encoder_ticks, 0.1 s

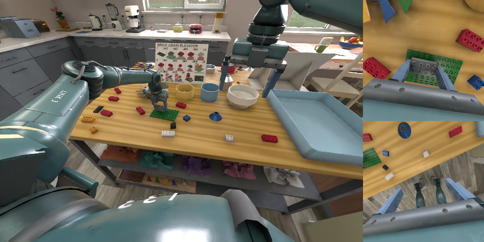R joints 111 11 -86 73 107 -103 65, 481 -16 1114, 0 0 -100, 0 -100 0, 110. L joints 92 37 -120 51 107 -61 16, 622 374 836, 16 1 -99, 8 -100 0, 62. Torso joints 367. Base. Head 22 44. Camera 106 31 1299, 67 27 -69, 37 -93 0
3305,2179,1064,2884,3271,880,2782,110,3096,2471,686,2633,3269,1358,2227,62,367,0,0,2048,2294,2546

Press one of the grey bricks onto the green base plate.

3305,2178,1064,2883,3271,880,2782,110,3086,2466,689,2622,3269,1361,2227,52,367,0,0,2048,2294,2545
